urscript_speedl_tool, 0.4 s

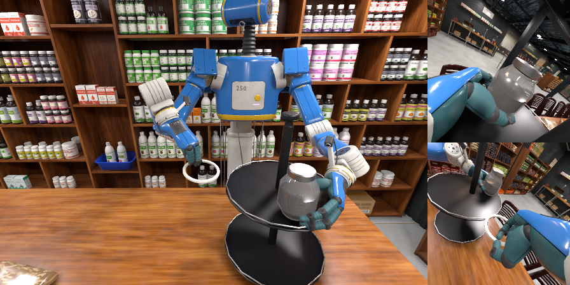R -60 289 514, 15 98 15, 54 4 -84, 0, tips 18 35 106, 19 53 108, 6 45 63. L 187 320 377, -95 29 -7, -8 -3 100, 72, tips 15 -4 124, 20 -92 125, 4 -90 125. Base. Camera 581, 0 40 92, 100 1 0

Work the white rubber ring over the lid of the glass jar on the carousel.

speedl(in_tool([0.088, 0.137, -0.159, 0.02, 0.01, 0.05]), a=5) # right
rq_move(255) # right
set_thumb([0.000, 0.000, 0.000]) # right
set_index([0.000, 0.000, 0.000]) # right
set_middle([0.000, 0.000, 0.000]) # right
speedl(in_tool([-0.001, -0.001, -0.001, 0.00, 0.00, 0.00]), a=5) # left
rq_move(105) # left
set_thumb([0.000, 0.000, 0.000]) # left
set_index([0.000, 0.004, -0.002]) # left
set_middle([0.000, 0.000, 0.000]) # left
set_base([0.000, 0.000, 0.000])
